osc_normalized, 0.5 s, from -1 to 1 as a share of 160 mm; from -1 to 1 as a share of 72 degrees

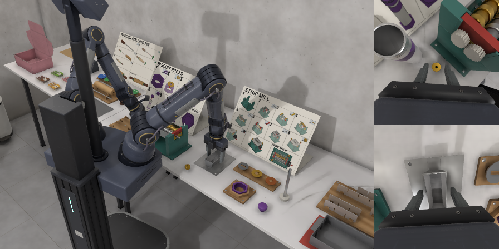R 351 -389 28, 0 0 -100, -18 -98 0, 70. L 383 31 50, 22 -42 -88, -89 -46 -1, 41. Base. Camera -879 -945 1148, 71 41 -57, 50 -87 0

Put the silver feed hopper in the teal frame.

[0.003, 0.000, 0.000, 0.001, 0.002, 0.000, 0.29, 0.000, 0.000, 0.000, 0.000, 0.000, 0.000, 0.26, 0.000, 0.000, 0.000]
